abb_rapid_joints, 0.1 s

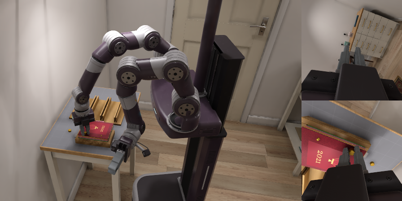R joints -24 47 28 72 0 33 -83, 477 -7 64, 0 0 -100, 96 30 0, 15. L joints -11 21 68 104 72 -90 -70, 353 349 209, 48 88 -7, 8 -12 -99, 14. Torso joints 758. Base. Camera 355 991 1018, -15 -78 -61, -99 15 5
T_ROB_R: MoveAbsJ [-23.7,46.8,28.2,72.3,-0.1,32.6,-83.4], vmax, fine, tool0;
T_ROB_R: g_MoveTo 14.6;
T_ROB_L: MoveAbsJ [-11.0,21.0,67.9,104.2,72.0,-90.0,-70.0], vmax, fine, tool0;
T_ROB_L: g_MoveTo 14.5;
Set_torso [758.0];
Set_base [0.0,0.0,0.0];

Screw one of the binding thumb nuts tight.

T_ROB_R: MoveAbsJ [-23.7,46.8,28.2,72.2,-0.1,32.7,-58.0], vmax, fine, tool0;
T_ROB_R: g_MoveTo 0.0;
